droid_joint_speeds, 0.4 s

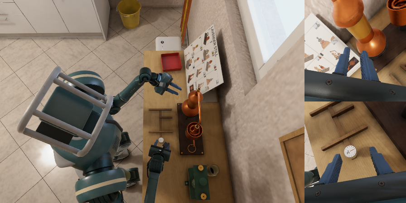R joints 14 46 -55 126 -147 49 6, 348 -55 64, 38 60 -71, 84 -54 0, 57. L joints 10 -1 6 126 -150 83 -74, 502 168 226, 75 -43 -50, -65 -38 -66, 23. Torso joints 453. Base. Camera 225 -287 1233, 11 39 -91, 96 -29 -1

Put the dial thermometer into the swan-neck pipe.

[-0.03, -0.05, -0.06, -0.05, -0.05, -0.04, -0.05, 0.48, 0.12, 0.10, 0.13, -0.25, 0.17, 0.36, 0.46, 0.79, 0.002, 0.000, 0.000, 0.000]
